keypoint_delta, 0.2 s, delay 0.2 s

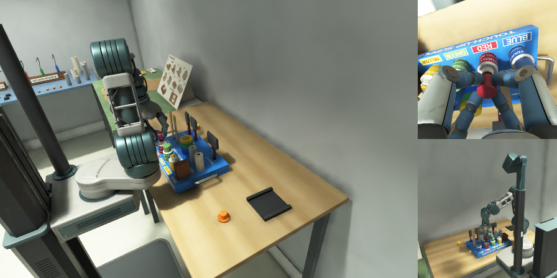R -259 540 930, 24 97 2, 51 -14 85, 26, tips 0 -22 156, 22 0 155, 0 23 156, -23 0 157. Base. Camera 676, -4 53 85, 100 8 0

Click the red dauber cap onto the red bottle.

R499514499508498513493502488t500522488i464498475m502465477r536498476 B500500500
